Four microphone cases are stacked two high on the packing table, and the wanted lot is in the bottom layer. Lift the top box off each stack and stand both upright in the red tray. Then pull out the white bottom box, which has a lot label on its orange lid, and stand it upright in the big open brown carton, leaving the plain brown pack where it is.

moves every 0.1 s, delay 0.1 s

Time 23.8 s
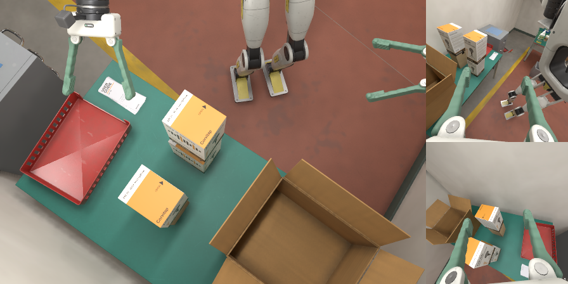C579 R445699317497556417401509510124e410672441 L601718341414548517518497598124e714695387

hold
R507505500500497500500
R518514500501492501500
R529523500501488501500
R537529500501484501500
R541532500501482502500
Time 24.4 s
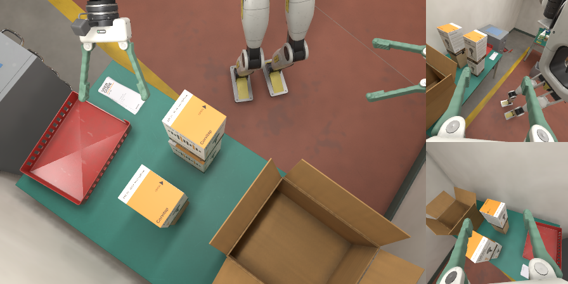C579 R456708317509557419400508494124e410674442 L601718341414548517518497598124e714695387

R542532500501481502500
R539530501501481501500
R535527502501482501500
R529523503501482502500
R523520503501481502500e498507492
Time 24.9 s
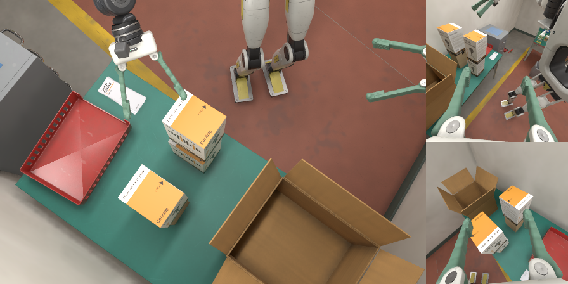C579 R476724318534560427408504461124e409677437 L601718341414548517518497598124e714695387

R519517504501481501500
R516515505500481501500
R513514505500482502500
R513513505500482502500
R513513505500482502500
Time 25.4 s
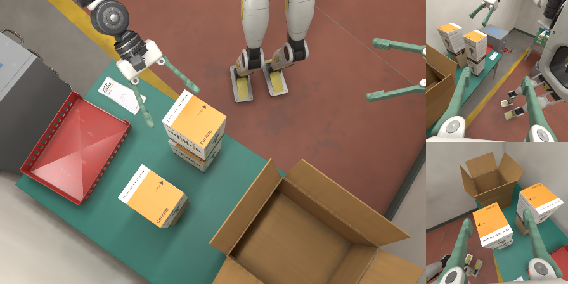C579 R485732320555561443427501432124e408679432 L601718341414548517518497598124e714695387

R512514504500483501500
R512514502500486501500
R511513499500490501500
R510510498500494501500
R507507497
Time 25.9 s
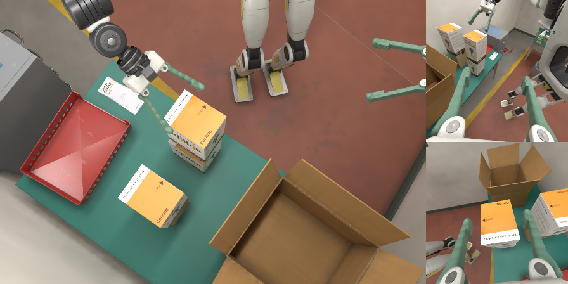C579 R491739321565563457445500417124e408681423 L601718341414548517518497598124e714695387

R503504498
R501502499
hold
hold
R501501500
R507506496
